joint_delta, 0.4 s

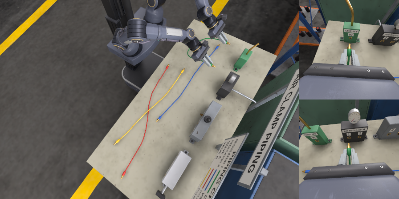R joints -11 41 21 97 77 -43 96, 626 -38 135, 80 0 -61, 0 -100 0, 12. L joints -2 31 13 103 76 -27 92, 626 155 135, 79 1 -62, 1 -100 0, 12. Torso joints 474. Base. Camera 714 -644 1062, -26 21 -94, 81 58 -10

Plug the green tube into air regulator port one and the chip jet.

R521619466416394538558488 L530633492412360510600488 B500500500
